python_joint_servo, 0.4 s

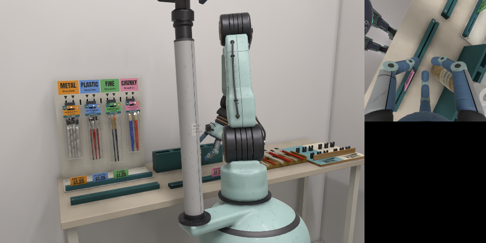R joints 31 9 135 40 51 -60, 297 -54 1009, 8 47 -88, 100 -6 6, 30, tips 0 -23 146, 20 11 146, -20 11 147. Torso joints 302. Base. Camera -741 577 1410, 87 -44 -20, -46 -89 -1
arm.servo_j([0.549, 0.154, 2.349, 0.696, 0.884, -1.045])
arm.gripper.move(0.030)
arm.move_thumb(0.000, -0.023, 0.146)
arm.move_index(0.020, 0.011, 0.146)
arm.move_middle(-0.020, 0.011, 0.147)
torso.move(0.302)
base.move(0.000, 0.000, 0.000)

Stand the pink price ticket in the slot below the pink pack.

arm.servo_j([0.699, 0.230, 2.256, 0.592, 0.900, -1.107])
arm.move_middle(-0.020, 0.012, 0.146)
